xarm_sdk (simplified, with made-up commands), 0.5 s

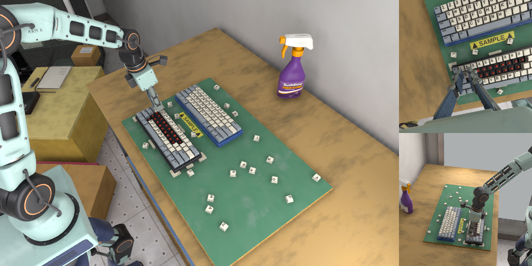R 468 211 1048, 14 0 -99, -1 -100 0, 16. Base. Camera 243 -511 1754, 30 56 -77, 83 -55 -8
arm.set_servo_cartesian([467.9, 210.9, 1048.1, -180.0, -8.3, -0.4])
arm.set_gripper_position(96)
base.move(0.0, 0.0, 0.0)

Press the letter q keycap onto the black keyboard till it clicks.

arm.set_servo_cartesian([466.7, 213.5, 1044.0, -179.4, -8.1, -0.6])
base.move(-0.1, 0.0, 0.0)
